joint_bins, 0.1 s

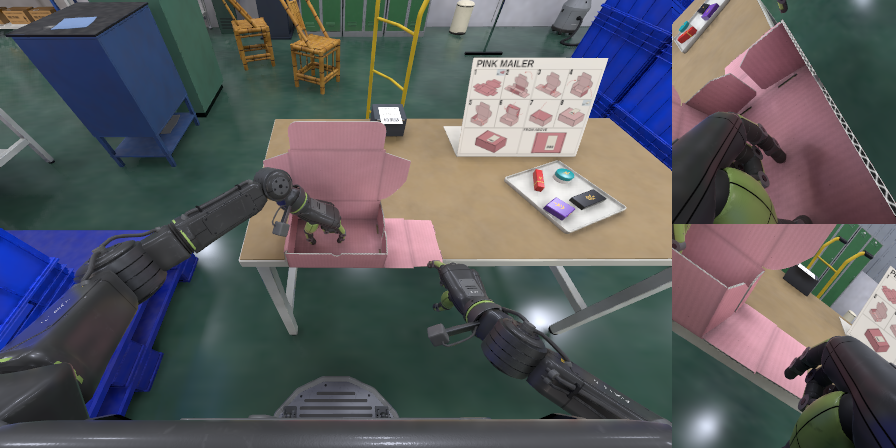R joints -21 55 -24 135 -16 -49 68, 356 -229 828, 35 9 -93, 93 4 36, 54, tips 15 -1 125, 15 94 126, 6 43 74, -10 40 66, -21 39 60. L joints 54 24 -65 77 82 -63 -47, 491 25 817, 0 0 -100, -6 100 0, 34, tips 16 -14 124, 15 -83 125, 6 -44 72, -10 -41 64, -21 -39 58. Torso joints 432. Base. Head 0 52. Camera 94 -2 1394, 62 0 -79, 0 -100 0

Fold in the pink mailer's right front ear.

121 125 131 124 116 136 136 136 128 133 129 128 122 129 128 128 127 128 128 127 128 128 127 128 128 128 128 128 128 128 117 128 128 128 128 128 128 128 128 128 128 128 128 128 128 128 128 128 128 128 128 128
